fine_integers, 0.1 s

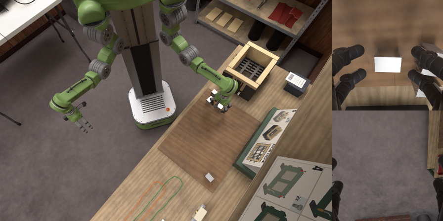R 374 -463 156, 0 0 -100, 89 46 0, 126, tips 18 -74 147, 18 74 147, -18 74 147, -18 -74 147. L 491 384 86, 0 0 -100, -85 -52 0, 60, tips 18 38 146, 18 -38 146, -18 -38 146, -18 38 147. Base. Camera 943 -63 1305, -39 8 -92, 28 96 -3
37424,-46298,15616,16238,26864,9,12610,1842,-7384,14667,1842,7366,14673,-1842,7366,14673,-1842,-7366,14673,49132,38401,8602,-27369,15372,1,5953,1850,3760,14643,1842,-3793,14643,-1842,-3792,14645,-1842,3766,14672,0,0,0

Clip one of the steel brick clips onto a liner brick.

37420,-46292,15619,16230,26852,-7,12610,1842,-7381,14669,1842,7362,14675,-1842,7362,14675,-1842,-7362,14675,49106,38319,7346,-27363,15375,-41,5835,1850,3677,14642,1842,-3704,14643,-1842,-3702,14644,-1842,3671,14672,-13,4,4
